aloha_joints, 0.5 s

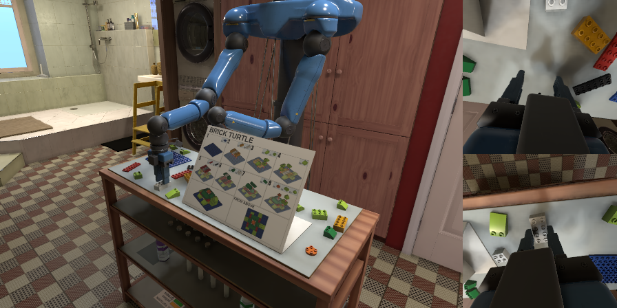R joints -10 44 44 0 -88 5, 665 -111 45, 0 0 -100, 9 -100 0, 30. L joints -29 14 96 0 -110 29, 461 3 63, 0 0 -100, 0 -100 0, 62. Torso joints 709. Base. Camera 1264 765 554, -71 -61 -36, -65 76 0
[-0.510, 0.250, 1.674, 0.000, -1.925, 0.510, 0.66, -0.179, 0.769, 0.761, -0.003, -1.532, 0.087, 0.32, 0.709, 0.000, 0.000, 0.000]

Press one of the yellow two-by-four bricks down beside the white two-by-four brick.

[-0.510, 0.251, 1.673, 0.000, -1.925, 0.510, 0.66, -0.179, 0.775, 0.729, -0.004, -1.505, 0.083, 0.32, 0.709, 0.000, 0.000, 0.000]
